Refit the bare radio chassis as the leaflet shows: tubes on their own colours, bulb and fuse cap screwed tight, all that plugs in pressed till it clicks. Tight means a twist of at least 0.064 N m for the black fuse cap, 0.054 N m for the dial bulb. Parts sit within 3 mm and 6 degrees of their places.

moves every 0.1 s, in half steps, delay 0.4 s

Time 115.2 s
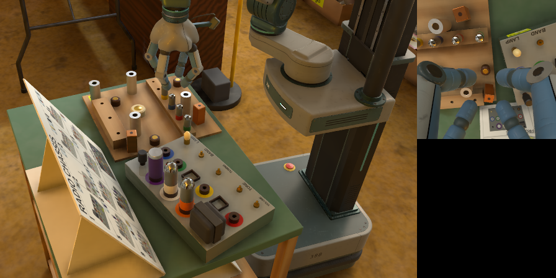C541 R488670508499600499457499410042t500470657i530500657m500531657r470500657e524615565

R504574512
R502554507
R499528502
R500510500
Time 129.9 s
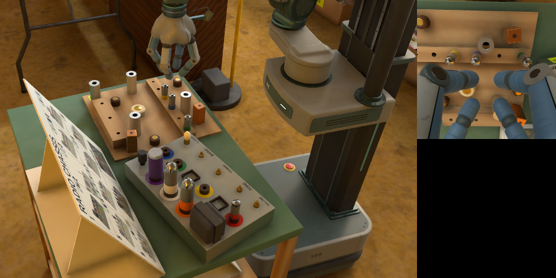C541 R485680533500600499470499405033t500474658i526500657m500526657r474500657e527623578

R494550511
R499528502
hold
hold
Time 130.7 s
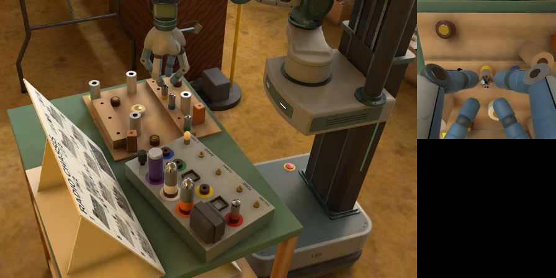C541 R480697547500600500469500405033t500474658i526500657m500526657r474500657e528641586

R500536500
R499530502e508528501
R502524501e511522499
R502518501
R500510500
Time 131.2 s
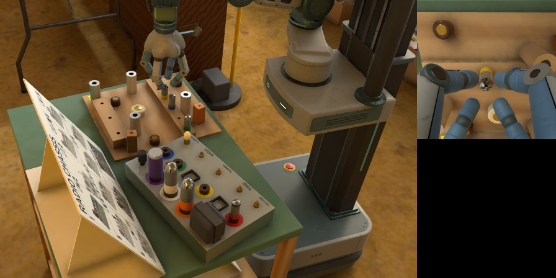C541 R480701547500600500469500405033t500474658i526500657m500526657r474500657e528644586

hold
R500500500
hold
Rt500506499i496500500m500496500r504500500
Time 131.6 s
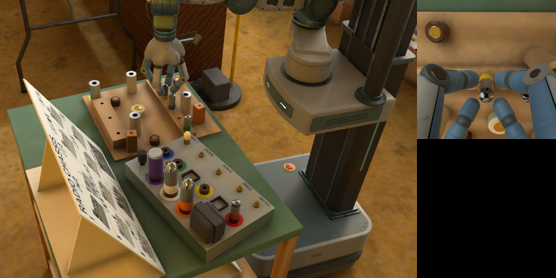C541 R480706547500600499468499405033t500474658i526500657m500526657r474500657e529650586

R500500500500502500500
R502500501t500505500i496500500m500496500r505500500
Rt500504500i496500500m500496500r505500500
Rt500504500i496500500m500496500r505500500
Rt500505500i496500500m500496500r505500500
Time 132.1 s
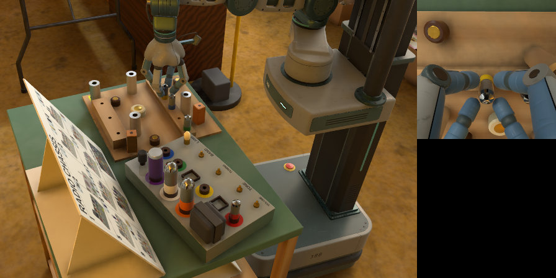C541 R480706547500600499468499405028t500477657i524500657m500524657r476500657e529650586

Rt500505500i496500500m500496500r505500500
Rt500499500i496500500m500501500r501500500
R500496500t500503498i496500498m500495498r505500498
R501480498503500499500t500510494i487500493m500485492r515500492
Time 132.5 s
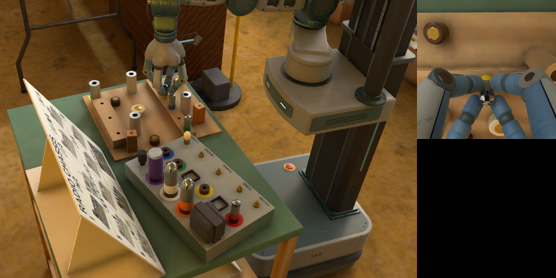C541 R480706548500600499468499405018t500482657i520500657m500519657r481500657e529650586

R501456496503498499500t500516491i479500487m500476487r524500486
R502430488500494500500t500513494i483500490m500481490r519500489
R506412477500490500500
R512408458500486500500i484500491
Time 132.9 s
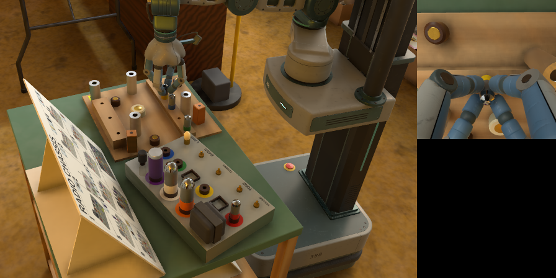C541 R480706548500600499468499405016t500484657i517500657m500518657r483500658e529650586

R517416436500484500500t500512494
R524438415500482500500
R527462401500482500500
R530482394500480500500
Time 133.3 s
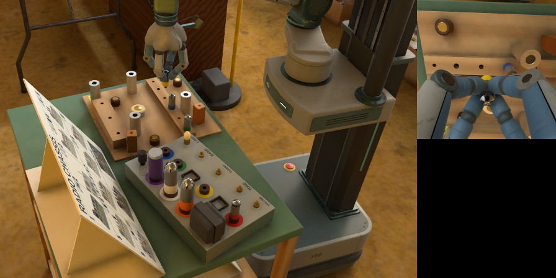C541 R481690544500600500473500404013t500485657i516500656m500517657r484500657e529637585

R530494392500478500500
R533498391500476500500
R531500390500476500500
R531500390500478500500t500513493i481500489m500479488r521500488
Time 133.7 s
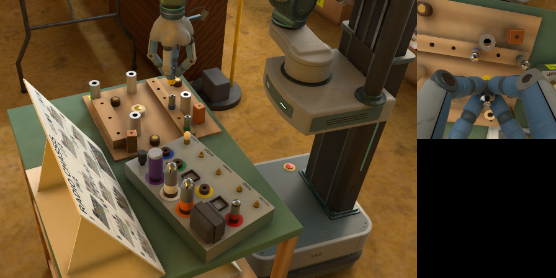C541 R486679526500600500486500401013t500485657i516500656m500517657r484500657e528623577

R531500390499476502500t500515492i478500488m500477487r524500486
R533500391499476502500t500517491i476500486m500474485r526500484
R533500391497476501500
R531500390497476501500
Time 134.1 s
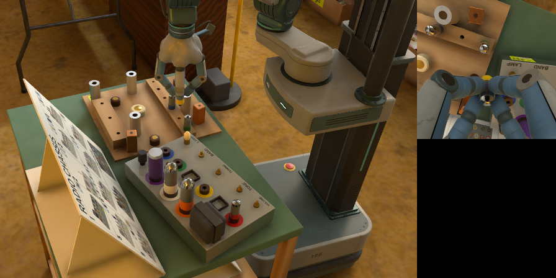C541 R493679503501600501503501400013t500485657i516500656m500517657r484500657e524621562

R530502392499478502500
R530508392499480502500
R530518394497480501500
R527536408497482501500
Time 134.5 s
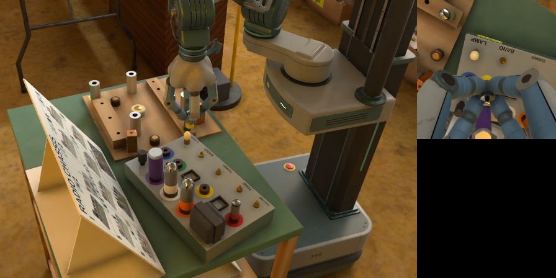C541 R500679479501600501520500402013t500485657i516500656m500517657r484500657e522622545

R521552427499482502500
R511554455499486502500
R505546480498488499500
R499528497
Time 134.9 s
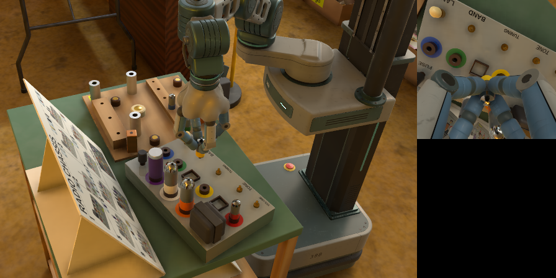C541 R506681457501600501535500406013t500485657i516500656m500517657r484500657e522623525

R497510501t500511494i483500491m499481490r519500489
Ri484500491m499482490
Rm499482490
R500500500m499482490
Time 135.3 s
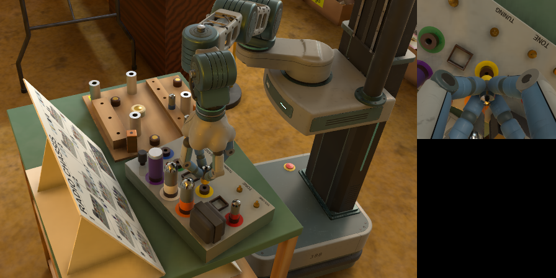C541 R509692449501600501544501410013t500485657i516500656m500517657r484500657e522634515

R502502501499500502500
R502504501
R501506503497500501500
R500510500
R500512500500500500500
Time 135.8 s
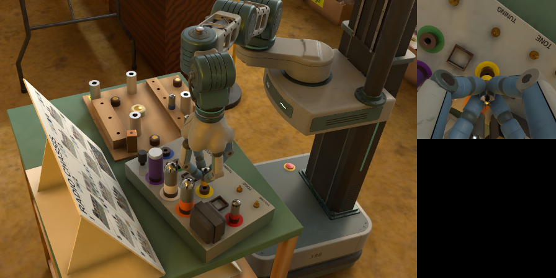C541 R509692449501600500544500410013t500485657i516500657m500517657r484500657e522635515

R500514500
R500512500
R500510500
R500512500
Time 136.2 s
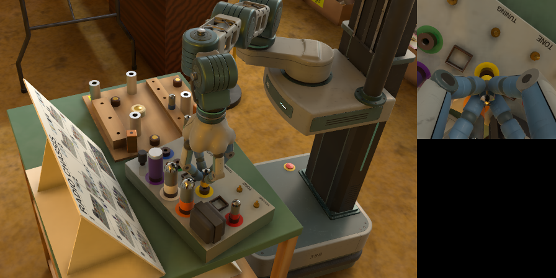C541 R509694449499600499544499410013t500485657i516500657m500517657r484500657e522638516

R500516500
R500518500t500513493i481500489m499479488r521500487
R500522500t500514493i478500488m499477487r524500486
R499524497t500516492i476500486m499475485r526500484
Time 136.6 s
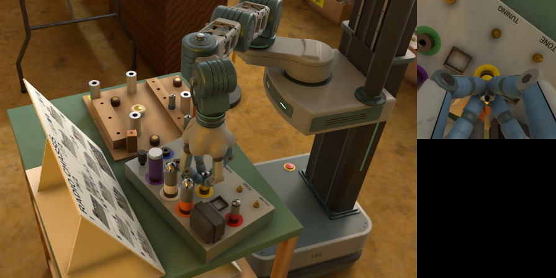C541 R509696449500600500544500410013t500485657i516500657m500517657r484500657e522640516

R499524497t500517491
hold
hold
R499516497
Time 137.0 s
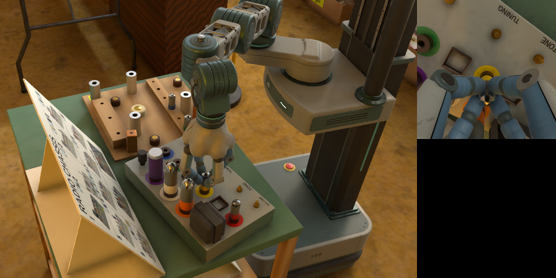C541 R509697449499600499544499410013t500485656i516500656m500517657r484500657e522642516

R499508497
R499500497
R499494497
R499492497
hold
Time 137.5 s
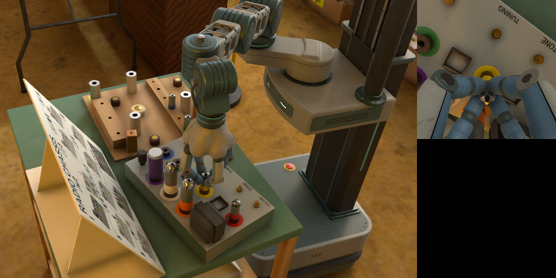C541 R509697449499600499544500410013t500485656i516500656m500517656r484500657e522642516

hold
Rt500513493i481500489m500481489r519500489
Rt500505498i493500497m500493497r507500497
Rt500499500i501500500m500501500r499500500
R501490498t500497500i503500500m500503500r497500500
